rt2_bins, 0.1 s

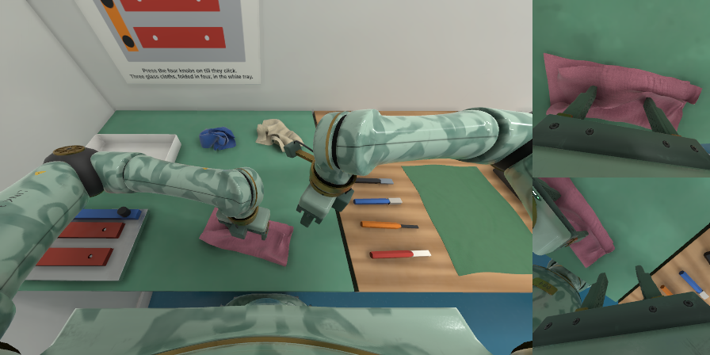R 334 -103 922, 0 1 -100, 82 -57 -1, 50. L 326 50 815, -1 0 -100, -28 -96 0, 83. Base. Head 0 55. Camera 168 0 1292, 57 0 -82, 0 -100 0

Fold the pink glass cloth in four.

0 128 128 128 128 128 128 139 128 128 128 128 128 128 70 128 128 128 128 128
